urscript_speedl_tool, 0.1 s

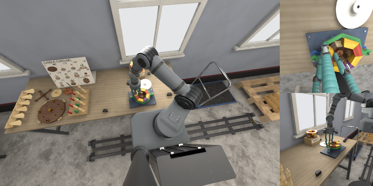R -42 843 440, 0 100 0, 69 0 73, 49. Base. Camera 936, 0 89 46, 100 0 0

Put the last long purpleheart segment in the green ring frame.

speedl(in_tool([0.004, 0.005, -0.029, 0.00, 0.00, 0.00]), a=5)
rq_move(145)
set_base([0.000, 0.000, 0.00])
